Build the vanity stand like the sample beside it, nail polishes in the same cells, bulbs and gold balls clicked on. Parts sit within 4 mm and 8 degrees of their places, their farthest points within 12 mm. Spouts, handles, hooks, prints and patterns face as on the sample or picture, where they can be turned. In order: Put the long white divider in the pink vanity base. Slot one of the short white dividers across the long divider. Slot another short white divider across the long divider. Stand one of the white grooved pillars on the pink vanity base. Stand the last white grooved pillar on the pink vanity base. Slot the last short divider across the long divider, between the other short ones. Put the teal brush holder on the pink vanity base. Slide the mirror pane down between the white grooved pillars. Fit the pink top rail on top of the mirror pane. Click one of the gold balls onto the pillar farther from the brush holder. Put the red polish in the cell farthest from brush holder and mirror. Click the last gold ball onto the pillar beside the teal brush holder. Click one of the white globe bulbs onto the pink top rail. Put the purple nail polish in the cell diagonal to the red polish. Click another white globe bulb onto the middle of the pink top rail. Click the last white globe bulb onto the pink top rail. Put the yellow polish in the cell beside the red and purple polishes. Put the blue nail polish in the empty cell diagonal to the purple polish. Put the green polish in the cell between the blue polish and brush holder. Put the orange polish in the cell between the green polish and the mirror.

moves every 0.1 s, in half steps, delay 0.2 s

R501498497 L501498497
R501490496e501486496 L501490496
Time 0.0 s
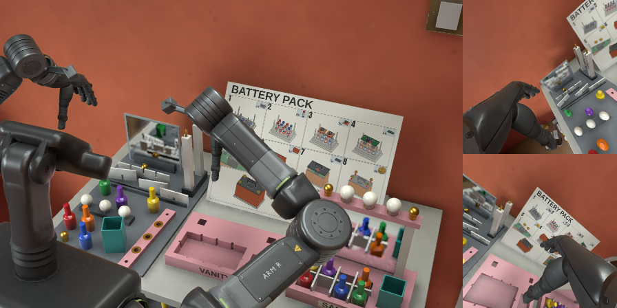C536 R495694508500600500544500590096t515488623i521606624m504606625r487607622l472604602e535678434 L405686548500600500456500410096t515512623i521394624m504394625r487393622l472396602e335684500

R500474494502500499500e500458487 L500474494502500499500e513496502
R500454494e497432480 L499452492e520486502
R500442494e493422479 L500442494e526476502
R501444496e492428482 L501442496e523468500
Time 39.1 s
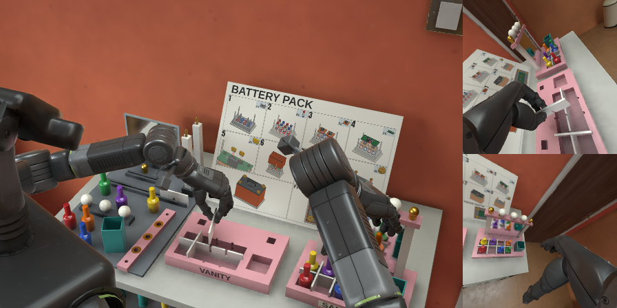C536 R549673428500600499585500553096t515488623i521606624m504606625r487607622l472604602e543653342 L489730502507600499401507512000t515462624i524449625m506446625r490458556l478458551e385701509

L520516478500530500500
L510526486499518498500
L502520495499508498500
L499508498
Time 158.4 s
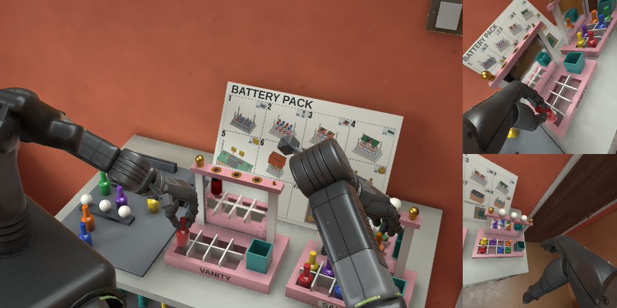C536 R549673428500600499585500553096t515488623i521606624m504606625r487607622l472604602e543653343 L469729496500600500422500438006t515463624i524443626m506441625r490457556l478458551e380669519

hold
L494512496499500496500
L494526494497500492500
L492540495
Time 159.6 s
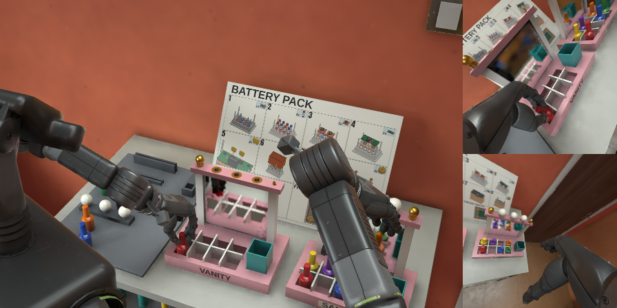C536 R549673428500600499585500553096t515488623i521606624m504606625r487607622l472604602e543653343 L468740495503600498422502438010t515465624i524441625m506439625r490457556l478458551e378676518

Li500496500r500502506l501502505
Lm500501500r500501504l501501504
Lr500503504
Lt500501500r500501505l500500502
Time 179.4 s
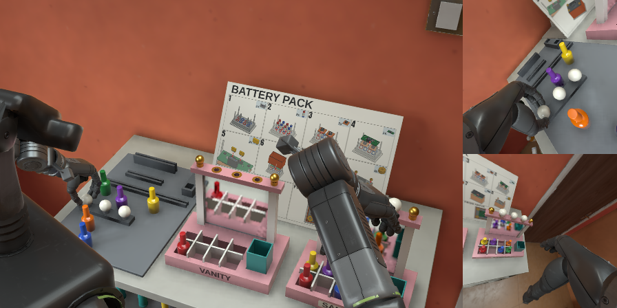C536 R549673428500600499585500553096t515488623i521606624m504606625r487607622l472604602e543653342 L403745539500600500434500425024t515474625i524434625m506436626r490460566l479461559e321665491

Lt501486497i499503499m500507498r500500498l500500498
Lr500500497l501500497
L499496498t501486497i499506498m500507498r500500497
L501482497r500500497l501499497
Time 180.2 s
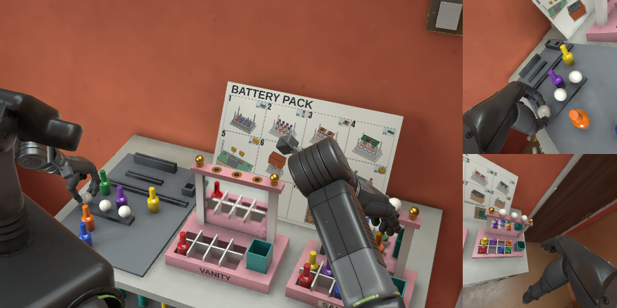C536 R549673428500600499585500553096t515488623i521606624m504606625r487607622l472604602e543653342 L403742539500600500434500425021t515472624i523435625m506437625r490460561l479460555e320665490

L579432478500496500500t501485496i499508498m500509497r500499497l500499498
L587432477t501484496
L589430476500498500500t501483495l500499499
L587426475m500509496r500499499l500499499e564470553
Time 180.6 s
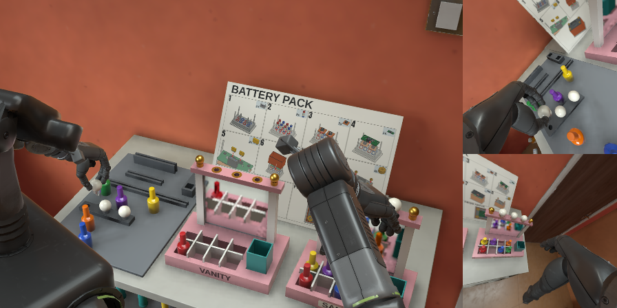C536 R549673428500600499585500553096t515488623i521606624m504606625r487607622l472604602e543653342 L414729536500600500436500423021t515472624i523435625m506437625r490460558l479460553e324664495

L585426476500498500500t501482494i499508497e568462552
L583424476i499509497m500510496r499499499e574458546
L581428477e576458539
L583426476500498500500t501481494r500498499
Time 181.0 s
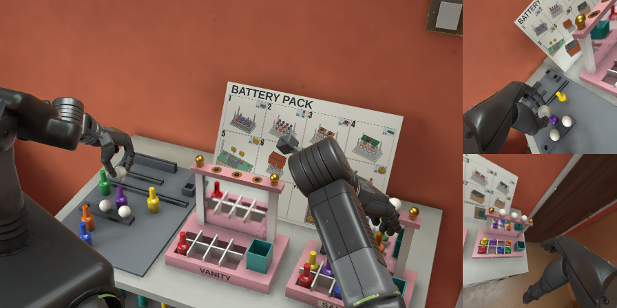C536 R549673428500600499585500553096t515488623i521606624m504606625r487607622l472604602e543652342 L431715531500600500437500423020t516472624i523435625m506437625r490459557l478459551e337659505

L585426476
L587428475
L587432475499498498500
L590436474
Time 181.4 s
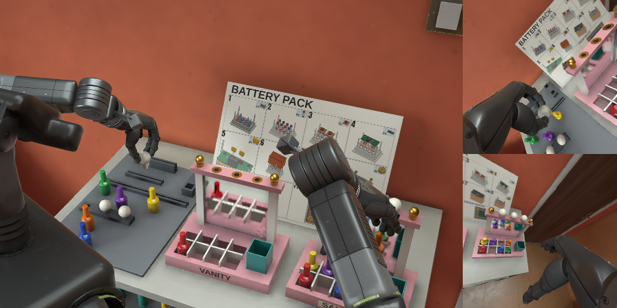C536 R549673428500600499585500553096t515488623i521606624m504606625r487607622l472604602e543653342 L448701527500600500438500422020t516472624i523436625m506437625r490457556l478458551e353650512

L592442473500498500500e599452504
L596454472500498500500e604456499
L598472471e606468493
L592502473502496499500e600490494
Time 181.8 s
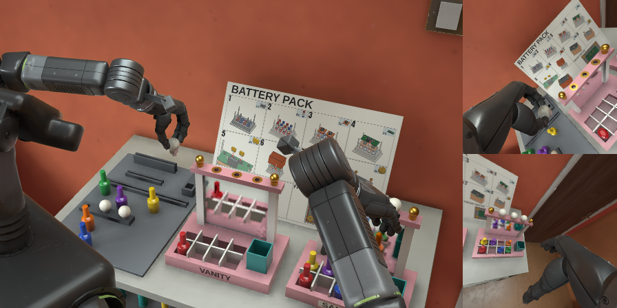C536 R549673428500600499585500553096t515488623i521606624m504606625r487607622l472604602e543653342 L466688522500600500439500421020t516472624i523436625m506437625r490457556l478458551e373641515

L580530475e589504493
L551546483e556512497
L521544494
L502528499
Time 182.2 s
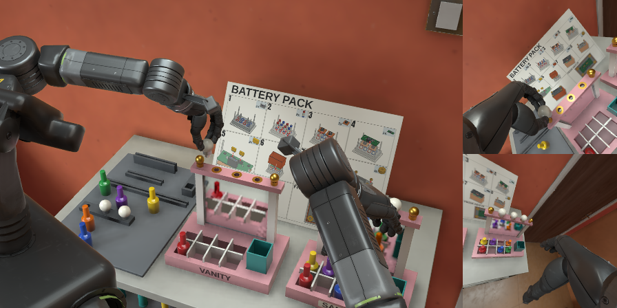C536 R549673428500600499585500553096t515488623i521606624m504606625r487607622l472604602e543653342 L484686517500600500440500420020t516472624i523436625m506437625r490457556l478458551e393638514

L496510499499500498500
Lt500481494m499511495
L497498499
hold
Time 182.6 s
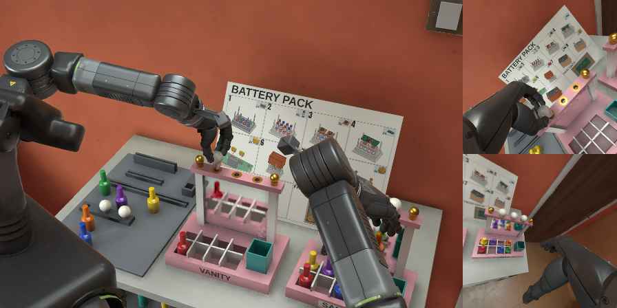C536 R549673428500600499585500553096t515488623i521606624m504606625r487607622l472604602e543653342 L489694515500600500441500420020t516472624i523436625m506437625r490457556l478458551e396640514

hold
hold
L494498500
hold
hold
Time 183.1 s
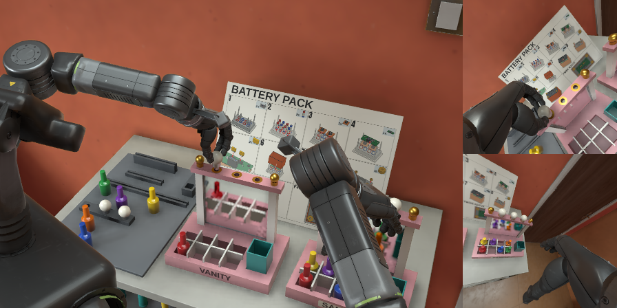C536 R549673428500600499585500553096t515488623i521606624m504606625r487607622l472604602e543653342 L489694515500600500441500420020t515472624i523436625m506437625r490457556l478458551e396640514

hold
L501500502
L501504504
L501508502
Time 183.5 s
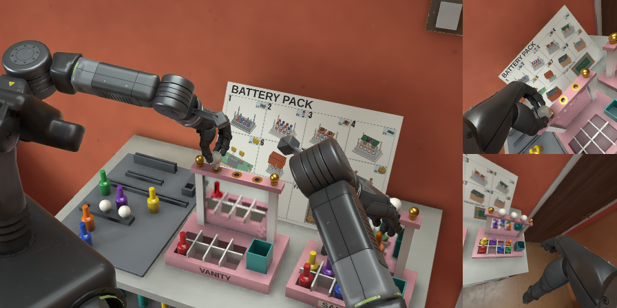C536 R549673428500600499585500553096t515488623i521606624m504606625r487607622l472604602e543653342 L488694515500600500441500420020t515472624i523436625m506437625r490457556l478458551e396640514

L498508501
L498510501
L497510499
L495512498
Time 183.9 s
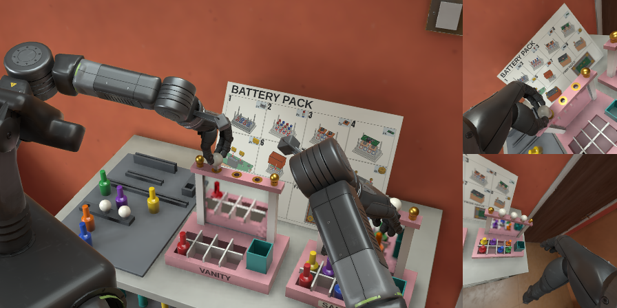C536 R549673428500600499585500553096t515488623i521606624m504606625r487607622l472604602e543653342 L489696516500600500441500420020t515472624i523436625m506437625r490457556l478458551e396641514

L492510496
L492508496
L495504498
hold
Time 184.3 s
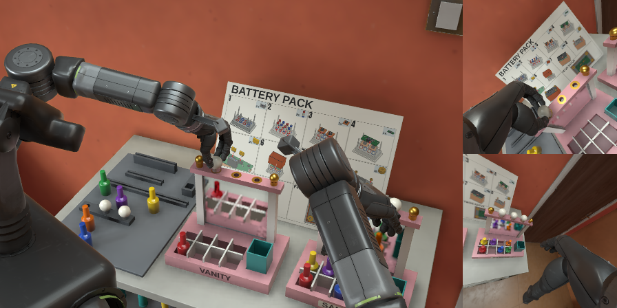C536 R549673428500600499585500553096t515488623i521606624m504606625r487607622l472604602e543653342 L488698516500600500440501420020t515472624i523436625m506438625r490457556l478458551e396642515

hold
L496510499t502471489i498514496m500516492r499500501
L496516499t504461482i498519493m499521489
L493524498t504460481m499521488
L491530499r500500499
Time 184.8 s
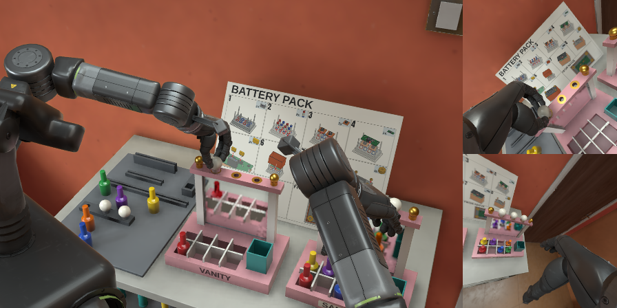C536 R549673428500600499585500553096t515488623i521606624m504606625r487607622l472604602e543653342 L488698515501600501440501420020t515472624i523436625m506438625r490457556l478458551e396642515

L491536499t506460481i497519493m502519491
L491540499
L494542500
L494542500
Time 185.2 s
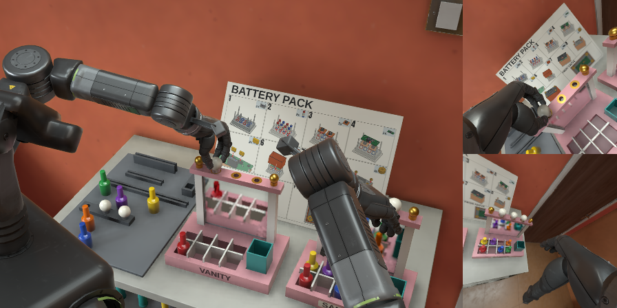C536 R549673427500600500585500553096t515488623i521606624m504606625r487607622l472604602e543653342 L488698515502600501441502420018t515470624i525436625m505437625r490457556l478458551e396643515

hold
hold
L496528501
L497514503
L499502504e501490497
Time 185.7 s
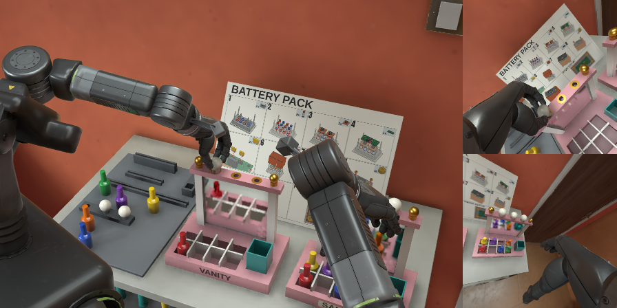C536 R549673427500600500585500553096t515488623i521606624m504606625r487607622l472604602e543653342 L488698515503600502441503420018t515470624i525436625m505437625r490457556l478458551e395643515

L499492503
L498492501
L497492499t505462481i496520492m500521489
hold
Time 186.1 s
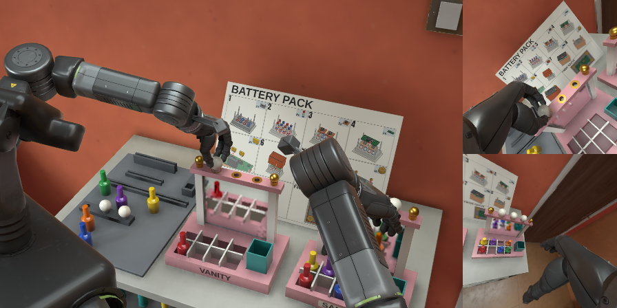C536 R549673428500600499585500553096t515488623i521606624m504606625r487607622l472604602e543653342 L488698516500600500440500420018t515469624i525436625m506437626r490457556l478458551e396642515

hold
Lt502461480m494523488
hold
hold
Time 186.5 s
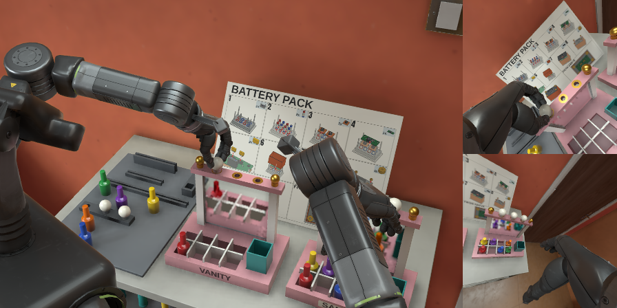C536 R549673428500600499585500553096t515488623i521606624m504606625r487607622l472604602e543653342 L488697516500600500441500419019t518470624i527436625m511436626r490457556l478458551e396641514

hold
Lt501479493i497510497m497512495
Lt501500500i501500500m501500500
Lt500501500i500499500m501499500
Lt500501500i500499500m501498500
Lt500501500i500498500m500498500
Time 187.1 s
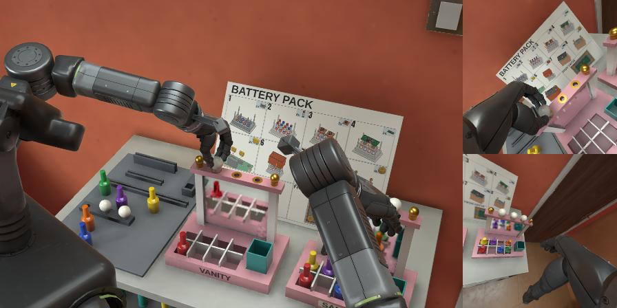C536 R549673428500600499585500553096t515488623i521606624m504606625r487607622l472604602e543653342 L488697515500600500441500420020t517471624i526435625m509436626r490457556l478458551e396641514

Lt500502500i500497500m500497500
Lt499507500i499492500m499492500r500501504l500500502
Lt499510500i498490500m498490499l500501503
Lt499508500i498494500m497493499r500502507l501502506
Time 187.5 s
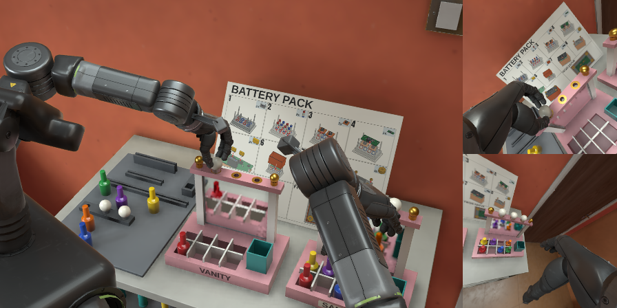C536 R549673428500600499585500553096t515488623i521606624m504606625r487607622l472604602e543653342 L488697515500600500440500420025t517473624i527433626m510433626r490457556l478458551e396641514

Lt499504500r500500504
Li499500500r500499503l500500503
Lr500500502l500500502
L497488499
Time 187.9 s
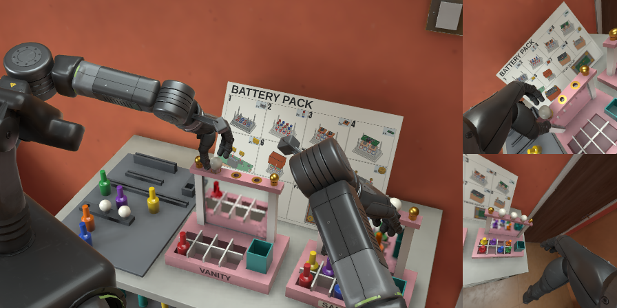C536 R549673428500600499585500553096t515488623i521606624m504606625r487607622l472604602e543653342 L488697515500600500441500420043t516482624i525424626m507424625r490459563l479461557e396641514

L498468501
L487456505500498500500t500495500i500506500m500505500r500501502l501500501
L465460510500496500500
L437480521500492500500t500495500i500506500m500505500
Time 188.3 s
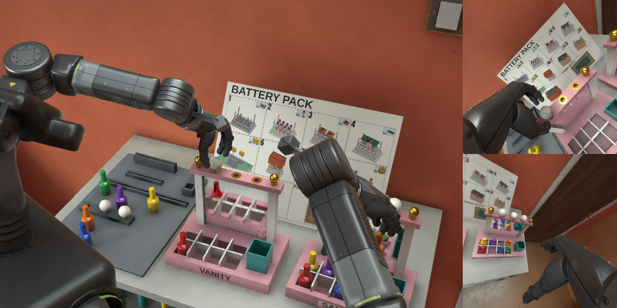C536 R549673428500600499585500553096t515488623i521606624m504606625r487607622l472604602e543653342 L488695516500600500441500420043t515482624i524424626m507424625r490459564l478461558e396640514

L412504532500492500500t500496500i500504500m500504500
L395526538500492500500m500502500e403520508
L391536540500492500500t501487497i499507498m499507498r500500498l500500499e393524503
L390540538500492500500t500498500i500501500m500501500r500501500l500501500
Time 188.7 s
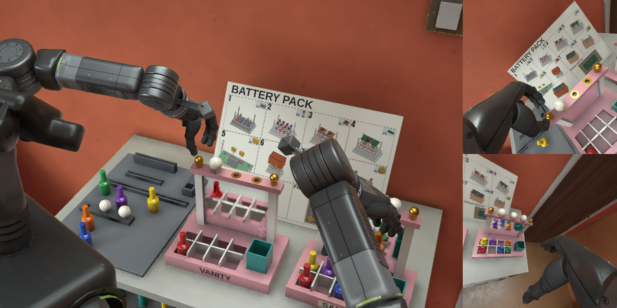C536 R549673428500600500585500553096t515488623i521606624m504606625r487607622l472604602e543653342 L478690519500600500444501417031t515477624i524431626m507430625r490460566l479461559e385640515

L392542537500494500500i500498500r500500501
L396548536498494501500t499505501m500498501r500500501l500500501
L400554536498494501500
L404560535500494500500
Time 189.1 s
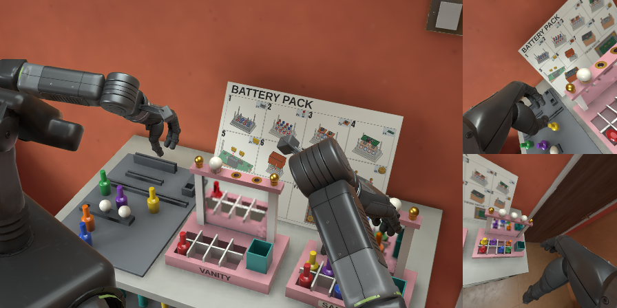C536 R549673428500600500585500553096t515488623i521606624m504606625r487607622l472604602e543653342 L456699527501600501448501414023t516472624i524434625m506433625r490460566l479461559e363646515

L409570531501494502500
L418580527501492502500
L430588525500492500500
L449584518500494500500
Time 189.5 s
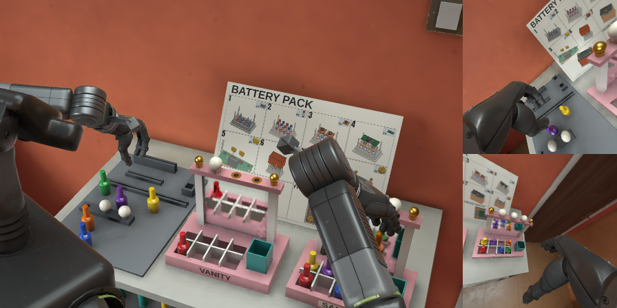C536 R549673428500600499585500553096t515488623i521606624m504606625r487607622l472604602e543653342 L436711535500600500452500412027t515474624i524432625m506432625r490460566l479461560e345656510

L470570511e487508494
L488548502e500502500
L498520501502498499500
hold
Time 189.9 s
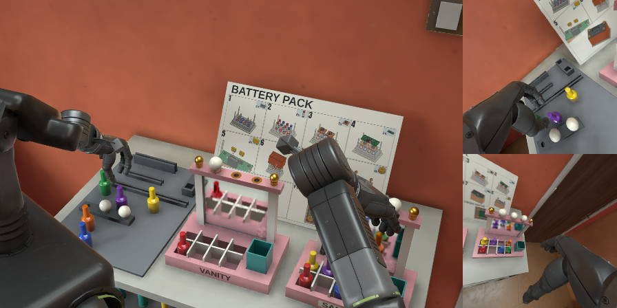C536 R549673428500600499585500553096t515488623i521606624m504606625r487607622l472604602e543653342 L425728538500600500456500410027t515474624i524432625m506432625r490460566l479461560e338661506

hold
hold
hold
hold
L501498497
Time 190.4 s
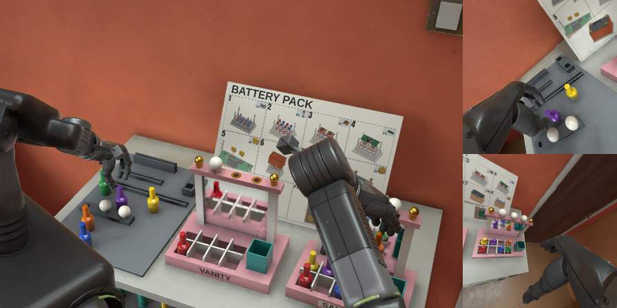C536 R549673428500600499585500553096t515488623i521606624m504606625r487607622l472604602e543653342 L425731539500600500456500410027t515474624i524432625m506432625r490460566l479461560e338661506

L504498499
hold
hold
hold
L499516498
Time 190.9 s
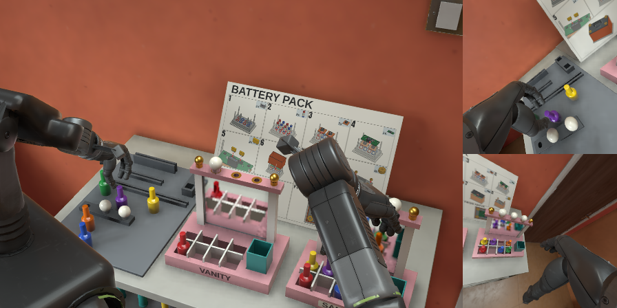C536 R549673428500600499585500553096t515488623i521606624m504606625r487607622l472604602e543653342 L426731539500600500456500410027t515474624i524432625m506432625r490460566l479461560e339661506

L499534498
L499544498
L499540498
L499524498
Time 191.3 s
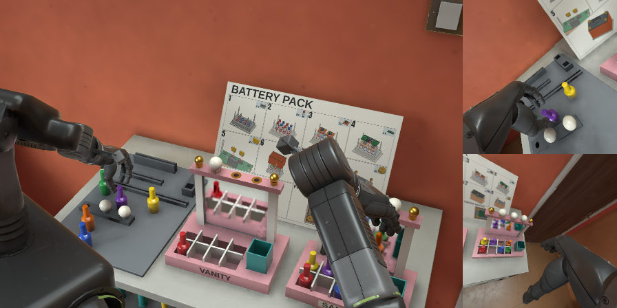C536 R549673428500600499585500553096t515488623i521606624m504606625r487607622l472604602e543653342 L426734539500600500456500410027t515474624i524432625m506432625r490460566l479461560e339662507

hold
hold
Lt500498500i500502500m500503500
L500498500t500495500i500504500m500505500
Li500504500m500505500
